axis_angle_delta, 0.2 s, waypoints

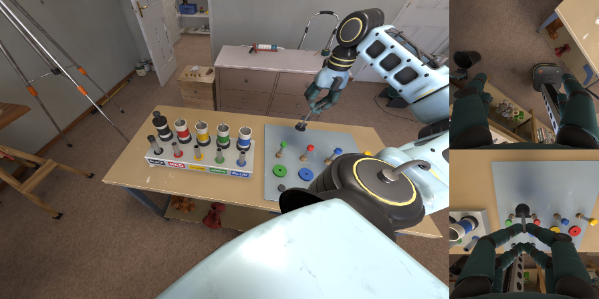R 288 -562 268, -1 -1 -100, -71 -71 1, 2, tips 18 -9 129, 19 9 130, -19 5 130, -19 -5 130. L 442 360 323, 0 0 -100, 0 -100 0, 112, tips 19 66 131, 19 -66 131, -19 -66 131, -19 66 131. Base. Head -35 52. Camera 113 -44 590, 50 -36 -79, -58 -81 0

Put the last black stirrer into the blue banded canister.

right position: 3.8 5.9 1.7; rotation: 0.96 -0.26 0.02 0.6; gripper: 0.0; thumb: 0.0 1.4 -0.8; index: 0.0 -2.3 -1.3; middle: 0.0 -2.2 -1.4; ring: 0.0 2.1 -1.3
left position: 0.0 0.0 0.0; rotation: -0.81 -0.58 -0.08 0.1
